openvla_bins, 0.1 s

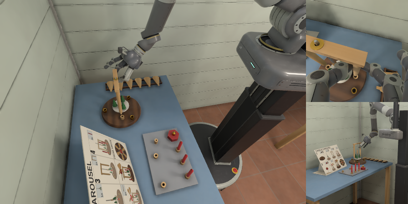R -194 -128 833, -67 69 28, -47 -69 56, 11, tips 0 -18 175, 30 94 176, 0 16 177, -30 95 176. Base. Camera 774, 6 -65 -76

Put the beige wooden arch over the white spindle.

129 132 132 128 128 128 0 128 128 128 128 128 128 128 128 128 128 128 128 128 128 128
